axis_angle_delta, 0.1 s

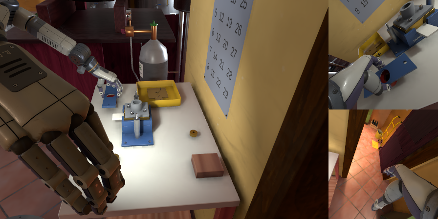R 624 -34 400, 0 0 -100, 100 0 0, 96, tips 15 -12 123, 21 106 124, 4 106 125, -13 107 122, -28 104 102. L 211 613 44, 2 1 -100, -88 -47 -2, 51, tips 15 -14 125, 24 -81 125, 6 -80 125, -10 -41 57, -21 -41 52. Base. Camera 785 -161 598, -30 77 -56, 92 38 3

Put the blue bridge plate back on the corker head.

right position: 0.0 -0.1 -0.1
left position: 1.2 -0.7 3.9; rotation: 0.67 -0.74 0.08 0.1; gripper: 3.7; thumb: 0.4 -4.6 -1.5; index: -0.2 2.4 -0.5; middle: -0.1 2.4 -0.7; ring: 0.0 0.0 0.0; little: 0.0 -0.1 -0.1
base: 0.0 0.0 0.0
